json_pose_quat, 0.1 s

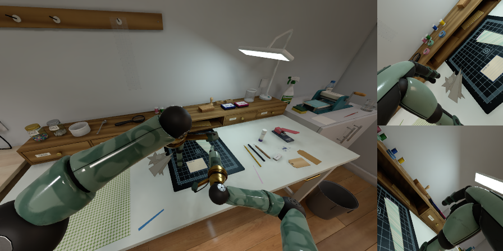R 463 -250 894, 56 -38 -73, 70 -26 67, 62, tips 13 -12 103, 12 89 103, 6 37 63. L 416 -78 1034, 0 0 -100, -100 0 0, 81, tips 13 10 103, 18 -89 104, 3 -89 105. Camera 140 -30 1330, 78 -25 -57, -31 -95 0
{"right": {"position": [0.463, -0.250, 0.894], "rotation": [0.335, 0.780, 0.508, 0.144], "gripper": 0.062, "thumb": [0.013, -0.012, 0.103], "index": [0.012, 0.089, 0.103], "middle": [0.006, 0.037, 0.063]}, "left": {"position": [0.416, -0.078, 1.034], "rotation": [0.000, -0.708, 0.707, 0.001], "gripper": 0.081, "thumb": [0.013, 0.010, 0.103], "index": [0.018, -0.089, 0.104], "middle": [0.003, -0.089, 0.105]}}

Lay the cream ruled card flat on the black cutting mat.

{"right": {"position": [0.463, -0.256, 0.903], "rotation": [0.333, 0.786, 0.503, 0.136], "gripper": 0.061, "thumb": [0.013, -0.010, 0.103], "index": [0.013, 0.089, 0.103]}, "left": {"position": [0.417, -0.078, 1.034], "rotation": [0.001, -0.708, 0.707, 0.001]}}
